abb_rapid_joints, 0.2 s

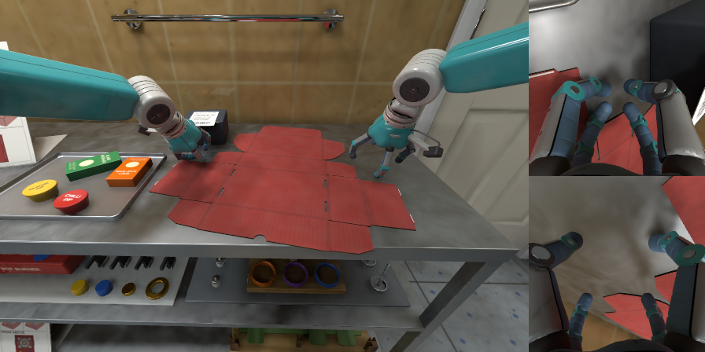R joints 70 40 -86 63 65 -52 -29, 636 -274 791, 40 -8 -91, 20 98 0, 90, tips 0 -52 123, 49 0 122, 0 51 123, -51 0 123. L joints 64 26 -75 49 53 -36 -95, 690 177 778, 61 -13 -78, 68 59 43, 23, tips 0 19 124, 17 0 122, 0 -17 122, -19 0 123. Torso joints 446. Base. Head 0 34. Camera 164 0 1058, 83 0 -56, 0 -100 0
T_ROB_R: MoveAbsJ [70.2,39.6,-86.2,63.1,65.4,-52.2,-28.8], vmax, fine, tool0;
T_ROB_R: g_MoveTo 89.6;
T_ROB_R: Set_thumb [0.0,-51.9,123.0];
T_ROB_R: Set_index [49.1,0.0,122.5];
T_ROB_R: Set_middle [0.0,51.2,123.4];
T_ROB_R: Set_ring [-51.2,0.0,123.4];
T_ROB_L: MoveAbsJ [64.4,25.9,-75.1,48.6,52.6,-35.9,-95.1], vmax, fine, tool0;
T_ROB_L: g_MoveTo 22.7;
T_ROB_L: Set_thumb [0.0,19.2,123.6];
T_ROB_L: Set_index [16.6,0.0,122.0];
T_ROB_L: Set_middle [0.0,-16.9,122.2];
T_ROB_L: Set_ring [-18.9,0.0,123.3];
Set_torso [446.5];
Set_base [0.0,0.0,0.0];
Set_head [0.0,34.4];

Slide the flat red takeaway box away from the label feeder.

T_ROB_R: MoveAbsJ [69.9,40.2,-86.5,64.8,64.0,-52.1,-27.1], vmax, fine, tool0;
T_ROB_R: g_MoveTo 90.1;
T_ROB_R: Set_thumb [0.0,-52.0,123.0];
T_ROB_R: Set_index [54.2,0.0,123.4];
T_ROB_R: Set_middle [0.0,51.5,123.4];
T_ROB_R: Set_ring [-51.6,0.0,123.4];
T_ROB_L: MoveAbsJ [64.0,26.5,-75.2,50.0,51.6,-36.2,-93.8], vmax, fine, tool0;
T_ROB_L: g_MoveTo 26.6;
T_ROB_L: Set_index [22.1,0.0,124.1];
T_ROB_L: Set_middle [0.0,-21.4,123.8];
T_ROB_L: Set_ring [-19.4,0.0,123.4];
